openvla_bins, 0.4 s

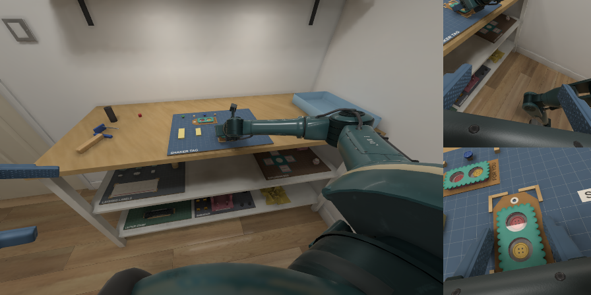R 16 -78 717, -15 -6 99, 98 -12 14, 63. L -278 77 230, 78 8 62, 48 55 -68, 110. Camera 419, 0 -77 -63

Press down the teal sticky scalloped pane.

128 120 121 128 128 128 55 128 128 128 128 128 128 255
